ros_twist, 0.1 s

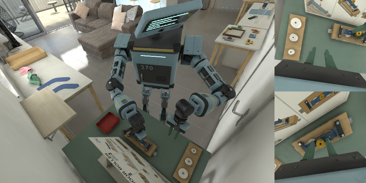R 560 -7 65, 1 -1 -100, -66 -75 0, 36. L 525 198 129, 34 -16 -93, -42 -91 0, 30. Base. Camera 891 150 877, -65 -25 -72, -27 96 -9

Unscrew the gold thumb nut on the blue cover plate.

right_twist: {linear: {x: 0.000, y: 0.000, z: 0.000}, angular: {x: 0.02, y: -0.06, z: -1.99}}
right_gripper: {position: 0.036}
left_twist: {linear: {x: 0.000, y: 0.000, z: 0.000}, angular: {x: 0.00, y: 0.00, z: 0.00}}
left_gripper: {position: 0.030}
cmd_vel: {linear: {x: 0.000, y: 0.000}, angular: {z: 0.00}}
